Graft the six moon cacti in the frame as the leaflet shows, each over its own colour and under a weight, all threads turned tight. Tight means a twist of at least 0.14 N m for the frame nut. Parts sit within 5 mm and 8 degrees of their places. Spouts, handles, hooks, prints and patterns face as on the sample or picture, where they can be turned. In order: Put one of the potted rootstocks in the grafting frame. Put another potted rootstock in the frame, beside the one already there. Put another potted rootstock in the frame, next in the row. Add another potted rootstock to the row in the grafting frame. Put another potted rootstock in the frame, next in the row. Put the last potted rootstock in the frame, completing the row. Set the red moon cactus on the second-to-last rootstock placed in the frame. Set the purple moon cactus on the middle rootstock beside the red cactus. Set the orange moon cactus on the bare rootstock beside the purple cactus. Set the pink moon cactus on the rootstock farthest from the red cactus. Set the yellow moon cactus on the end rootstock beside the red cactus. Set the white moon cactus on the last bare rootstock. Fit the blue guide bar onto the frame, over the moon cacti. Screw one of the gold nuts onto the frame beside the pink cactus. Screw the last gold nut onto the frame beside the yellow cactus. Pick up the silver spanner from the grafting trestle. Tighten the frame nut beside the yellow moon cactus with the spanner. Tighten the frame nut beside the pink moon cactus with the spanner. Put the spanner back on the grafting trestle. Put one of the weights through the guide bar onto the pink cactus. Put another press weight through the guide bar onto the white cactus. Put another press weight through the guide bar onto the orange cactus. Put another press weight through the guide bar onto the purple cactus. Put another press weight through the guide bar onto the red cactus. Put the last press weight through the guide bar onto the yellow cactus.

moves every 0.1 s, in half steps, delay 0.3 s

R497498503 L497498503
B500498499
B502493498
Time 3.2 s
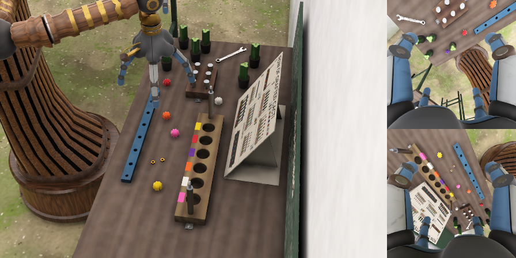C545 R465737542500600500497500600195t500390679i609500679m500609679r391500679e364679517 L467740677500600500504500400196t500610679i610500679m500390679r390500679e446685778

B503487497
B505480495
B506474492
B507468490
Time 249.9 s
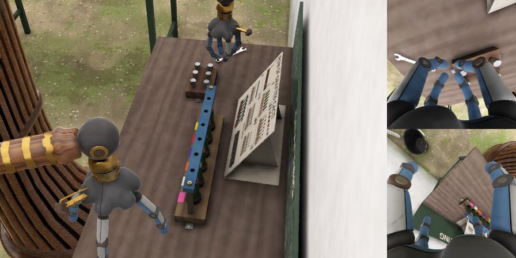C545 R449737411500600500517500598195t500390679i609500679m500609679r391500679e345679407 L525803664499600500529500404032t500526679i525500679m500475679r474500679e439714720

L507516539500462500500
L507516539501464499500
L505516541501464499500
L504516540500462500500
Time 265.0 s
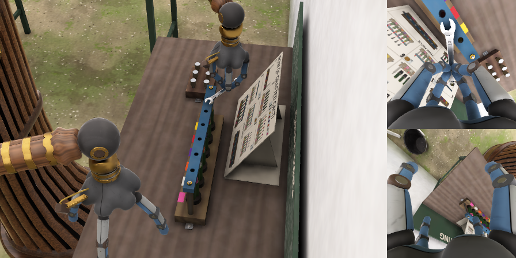C545 R449737411500600500517500598195t500390679i609500679m500609679r391500679e345679407 L524776579499600500400499506006t500512678i514498678m502487677r487503677e474695674

L476502400499496499500
L476500400500496500500e509510406
L475500402500496500500e505514405
L475500402499496499500
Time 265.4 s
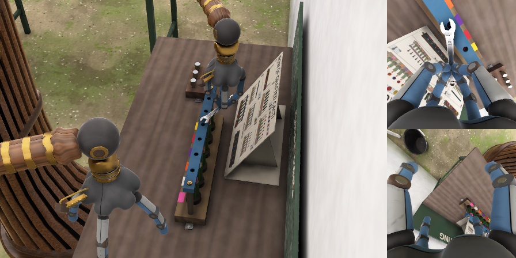C545 R449737411500600500517500598195t500390679i609500679m500609679r391500679e345679407 L519777556499600499400499503006t500512678i514498678m502487677r487503677e478696656

L476500400499496499500
L476500400499496499500
L475500402499496499500
L475502402499496499500
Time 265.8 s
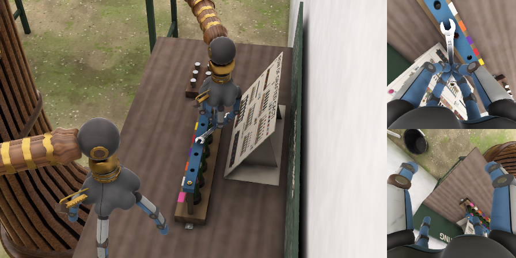C545 R449737411500600500517500598195t500390679i609500679m500609679r391500679e345679407 L514777531499600500400499500006t500512678i514498678m502487677r487503677e480697630

L476504409499496499500
L483508431
L489510456
L494506483
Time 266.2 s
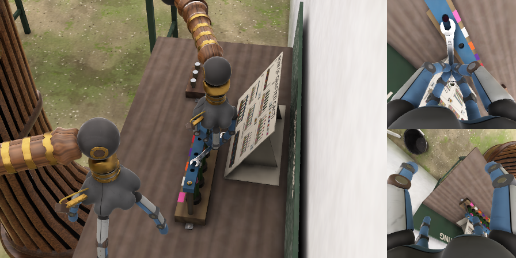C545 R449737411500600500517500598195t500390679i609500679m500609679r391500679e345679407 L509778511498600500400498497006t500512678i514498678m502487677r488503677e477698613

hold
L499496504499498499500
hold
hold
